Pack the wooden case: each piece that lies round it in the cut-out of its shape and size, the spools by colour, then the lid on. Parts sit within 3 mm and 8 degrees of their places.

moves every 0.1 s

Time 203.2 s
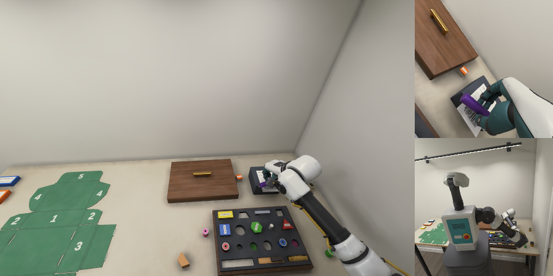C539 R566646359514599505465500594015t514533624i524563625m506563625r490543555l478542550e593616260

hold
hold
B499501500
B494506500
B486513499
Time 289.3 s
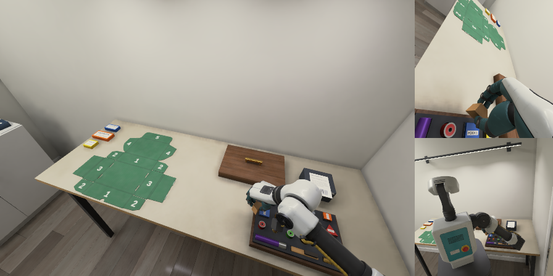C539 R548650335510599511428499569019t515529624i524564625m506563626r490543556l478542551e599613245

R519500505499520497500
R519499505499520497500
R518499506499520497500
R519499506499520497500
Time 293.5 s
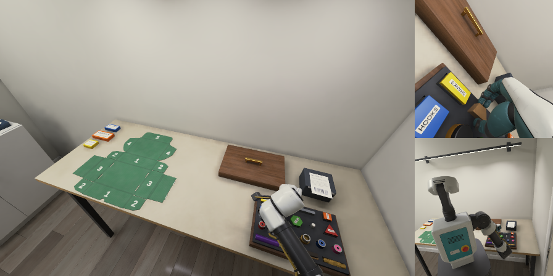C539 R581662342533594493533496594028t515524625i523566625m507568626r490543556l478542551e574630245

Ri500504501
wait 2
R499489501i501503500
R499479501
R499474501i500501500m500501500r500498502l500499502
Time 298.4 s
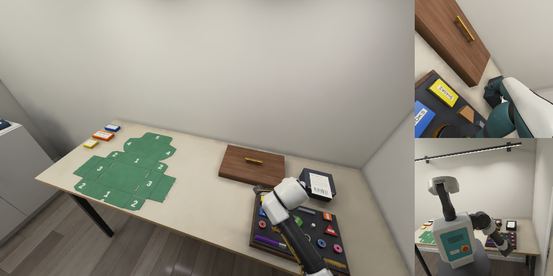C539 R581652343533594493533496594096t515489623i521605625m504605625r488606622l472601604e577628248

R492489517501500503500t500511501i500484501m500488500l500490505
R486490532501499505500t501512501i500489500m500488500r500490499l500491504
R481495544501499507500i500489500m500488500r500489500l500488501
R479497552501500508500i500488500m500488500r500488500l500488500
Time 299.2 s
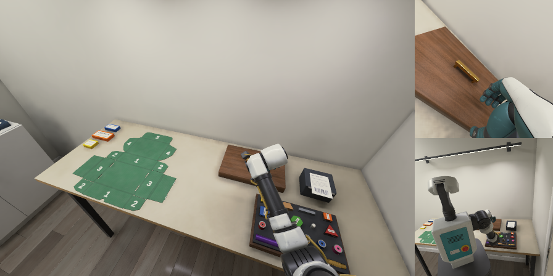C539 R567649377514599496532499595047t515511624i521573626m504573625r488575622l472575609e559627278

R479498550503500509500t500512500m500497500r500496500
R479498550503500509500t500502500i500497500
R480498548503499508500t500505499i500496499m500497499
R486502535502500506500t500501500i500499500m500499500
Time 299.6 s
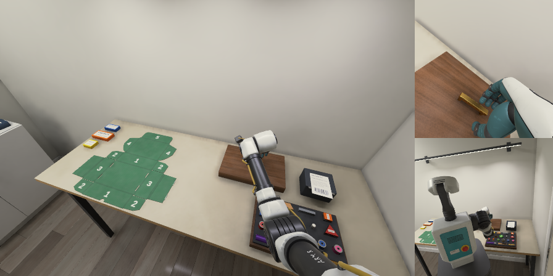C539 R559650397502600499531500595036t515519624i521569625m504571625r488572622l472574609e550619294

R491506521t500507500i500498500
R496505508501500502500t500502500i500502500
Rm500501500
hold
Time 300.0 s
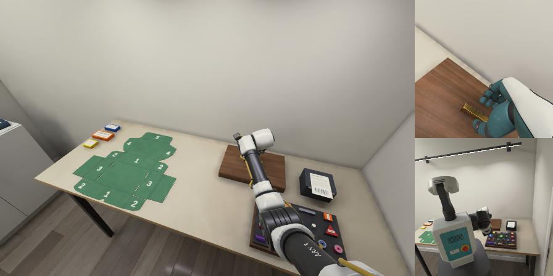C539 R558651401500600499531501595033t516522624i521570625m504571625r488572622l472574609e548616299

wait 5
R499498498
hold
hold
hold
R500504499
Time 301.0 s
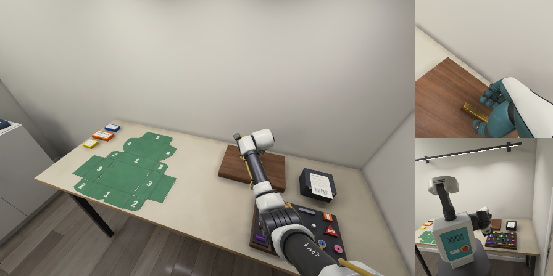C539 R558652401500600500532500595035t515522624i521571625m504572625r488572622l472574609e548616299

R500510499
R500515499
R500515499
R500514499
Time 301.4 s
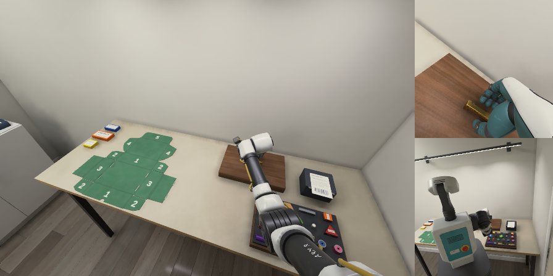C539 R558657401500600500532501595035t515522624i521571625m504572625r488572622l472574609e547617298

R499512499
R499506499
hold
hold
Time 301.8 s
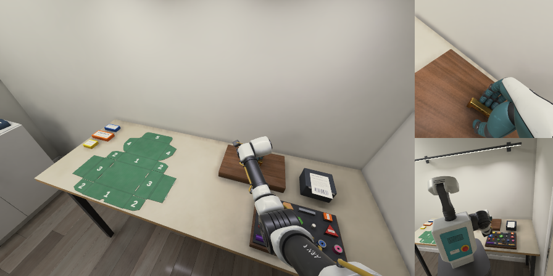C539 R558661401500600500531500595035t515522624i521571625m504572625r488572622l472574609e547617298

Rt500504500i500496500m500496500r500495500l500495500
hold
Ri500496500m500496500r500495500l500495500
Rt499503500i500496500m500496500r500495500l500495500
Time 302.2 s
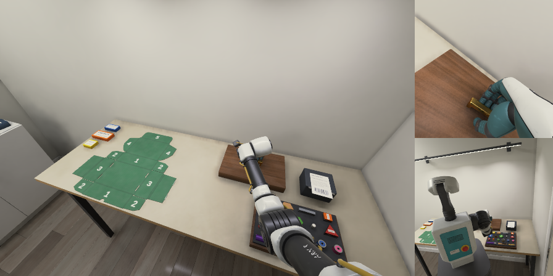C539 R558661401500600500532500595027t516526624i521567625m504567625r488566622l472568609e547617298

Rt499503500i500496500m500496500r500495500l500495500
Rt500503500i500496500m500495500r500495500l500495500
Rt500503500i500496500m500495500r500495500l500495500
Rt500504500i500496500m500495500r500495500l500495500
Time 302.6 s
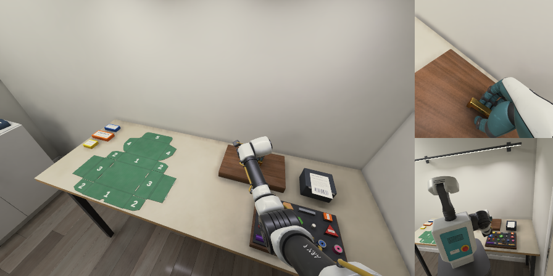C539 R558661401500600500532500595018t515529624i521562625m504561625r488560622l472562609e547617298

Rt500504500i500496500m500495500r500494500l500495500
Rt500504500i500496500m500495500r500494500l501495500
Rt500504500i500495500m500495500r500497500l501495500
R499499498t500504500i500495500m500495500r500500499l501500500
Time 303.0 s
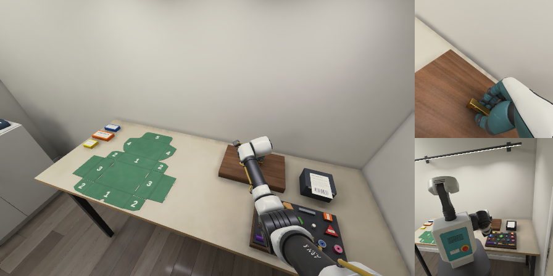C539 R558661401500600500531500595008t515533624i521557625m504555625r488555622l472557610e547617298

Rt500499500i500495500m500495500
Rt500499500i500495500
Rt500505499i500498499m500500499r500499500l500499500
Rt501516495i500495497m500498498r500499499
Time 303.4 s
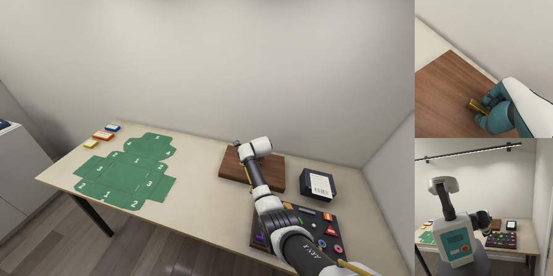C539 R558661401500600500532500595004t515533624i521553625m504552625r488556622l473558609e547617298

R499499499500500499500t502524491i499491495m500496497r500498499
Ri499490496r500497499l500498499
hold
Ri500490496
hold
Rr500497499
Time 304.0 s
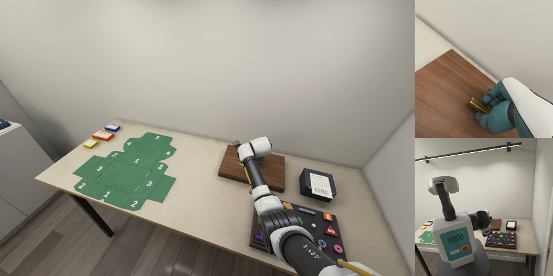C539 R558661401500600500531500595000t516537623i521553625m504551624r487555621l472557609e547617298

hold
R499497498
R499490499
R499481499
R500467500
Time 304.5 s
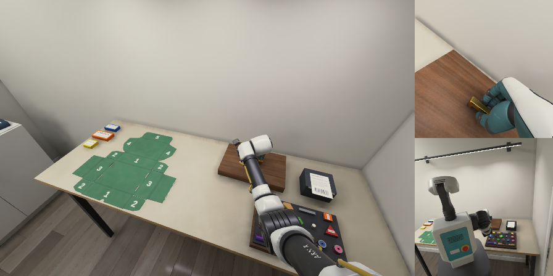C539 R558658401500600500531500595000t516537623i521554625m504551624r487554621l473556609e547617297

R500457498
R499451493
R497452487
R496463478500499500500
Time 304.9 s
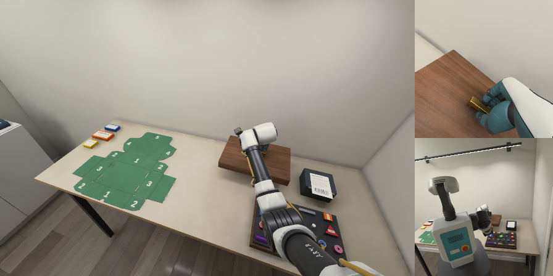C539 R557640398500600500532500595000t516537623i521554625m504551624r487554621l473556609e549616298

R496474472t500519493i499489496r501497499
R496486473
R497492480
R498497488
